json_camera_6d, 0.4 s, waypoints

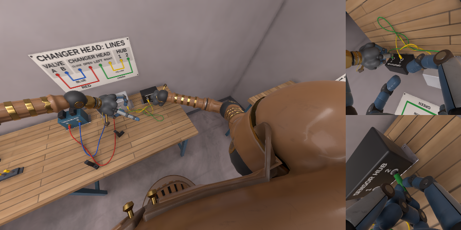R -145 -138 1028, -29 -5 96, 33 93 15, 0, tips 0 28 137, 10 1 178, 0 -24 92, -10 1 178. L -319 -48 767, 39 7 92, -50 85 15, 25, tips 0 22 163, 146 0 158, 0 -22 163, -146 0 157. Base. Camera 808, 0 -58 -81
{"right": {"position": [-0.145, -0.138, 1.028], "rotation": [0.899, -0.356, 0.253, 0.329, 0.933, 0.145], "gripper": 0.000, "thumb": [0.000, 0.028, 0.137], "index": [0.010, 0.001, 0.178], "middle": [0.000, -0.024, 0.092], "ring": [-0.010, 0.001, 0.178]}, "left": {"position": [-0.319, -0.048, 0.767], "rotation": [0.776, 0.514, -0.365, -0.497, 0.855, 0.148], "gripper": 0.025, "thumb": [0.000, 0.022, 0.163], "index": [0.146, 0.000, 0.158], "middle": [0.000, -0.022, 0.163], "ring": [-0.146, 0.000, 0.157]}, "base": [0.000, 0.000, 0.000]}

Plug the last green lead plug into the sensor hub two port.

{"right": {"position": [-0.144, -0.135, 1.027], "rotation": [0.894, -0.366, 0.260, 0.336, 0.930, 0.151], "gripper": 0.000, "thumb": [0.000, 0.034, 0.124], "index": [-0.005, -0.006, 0.169], "middle": [0.000, -0.023, 0.104], "ring": [0.005, -0.006, 0.169]}, "left": {"position": [-0.319, -0.048, 0.767], "rotation": [0.766, 0.523, -0.374, -0.507, 0.849, 0.149], "gripper": 0.025, "thumb": [0.000, 0.022, 0.163], "index": [0.145, 0.000, 0.158], "middle": [0.000, -0.022, 0.163], "ring": [-0.146, 0.000, 0.157]}, "base": [0.000, 0.000, 0.000]}
